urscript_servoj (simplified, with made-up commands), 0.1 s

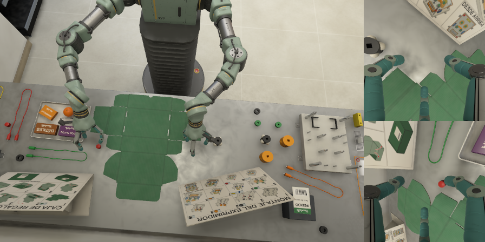R joints 89 39 -86 64 90 -69 -113, 758 -326 112, 61 2 -80, -76 32 -57, 85, tips 0 -50 147, 44 25 147, -44 25 147. L joints 96 19 -97 59 101 -86 -121, 737 173 112, 44 9 -90, 89 -18 42, 85, tips 0 51 147, 44 -25 147, -44 -25 147. Torso joints 332. Base. Camera 952 102 1149, -30 0 -95, -7 100 2
right: servoj([1.5499, 0.6736, -1.4945, 1.1152, 1.5725, -1.2015, -1.9789])
right: rq_move(102)
right: set_thumb([0.000, -0.050, 0.147])
right: set_index([0.044, 0.025, 0.147])
right: set_middle([-0.044, 0.025, 0.147])
left: servoj([1.6732, 0.3304, -1.6869, 1.0256, 1.7595, -1.4993, -2.1155])
left: rq_move(102)
left: set_thumb([0.000, 0.051, 0.147])
left: set_index([0.044, -0.025, 0.147])
left: set_middle([-0.044, -0.025, 0.147])
set_torso([0.332])
set_base([0.000, 0.000, 0.0000])

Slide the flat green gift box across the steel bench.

right: servoj([1.5999, 0.6313, -1.5615, 1.0598, 1.6666, -1.3079, -2.1654])
right: set_thumb([0.000, -0.051, 0.147])
right: set_index([0.044, 0.026, 0.147])
right: set_middle([-0.044, 0.026, 0.147])
left: servoj([1.6796, 0.3299, -1.6994, 1.0255, 1.7671, -1.4917, -2.1172])
left: set_thumb([0.000, 0.050, 0.147])
set_torso([0.331])
set_base([0.000, 0.000, 0.0002])
